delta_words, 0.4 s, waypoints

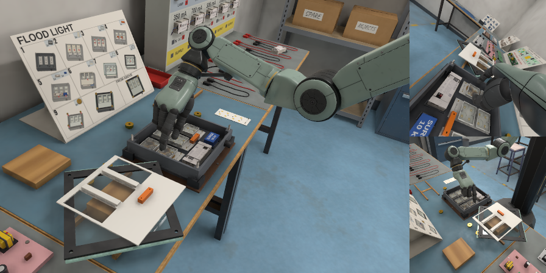R -19 512 734, -3 100 -6, -52 -7 -85, 11, tips 21 54 146, 27 115 150, 7 53 89, -14 48 80. Base. Camera 576, 7 57 82, 99 -13 0

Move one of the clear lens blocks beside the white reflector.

R left 3 down 27 near 4 tipaway 0t500500501i500499500m500500500r500500500 B500500500
